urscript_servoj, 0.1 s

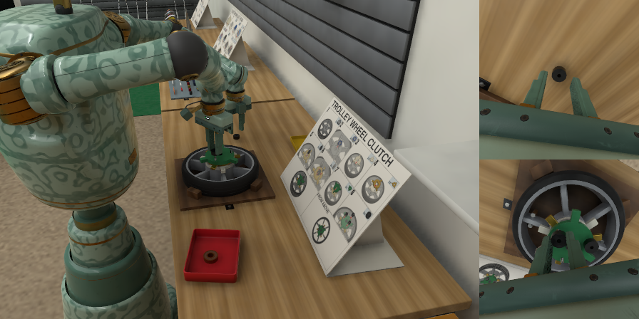R joints 107 -9 -119 90 -95 70 -157, 366 89 119, 0 1 -100, -77 64 1, 22. L joints 66 70 -87 101 98 -80 6, 407 398 31, 0 -1 -100, 78 62 0, 36. Torso joints 388. Base. Camera 504 -908 679, -6 86 -51, 100 6 -1
servoj([1.8666, -0.1631, -2.0752, 1.5739, -1.6610, 1.2177, -2.7433]) # right
rq_move(204) # right
servoj([1.1544, 1.2145, -1.5221, 1.7630, 1.7108, -1.4047, 0.0966]) # left
rq_move(171) # left
set_torso([0.388])
set_base([0.000, 0.000, 0.0000])

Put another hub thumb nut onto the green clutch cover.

servoj([1.8623, -0.1598, -2.0795, 1.5764, -1.6649, 1.2127, -2.7407]) # right
rq_move(255) # right
servoj([1.1545, 1.2160, -1.5220, 1.7669, 1.7092, -1.4052, 0.0965]) # left
set_base([0.000, 0.000, 0.0003])
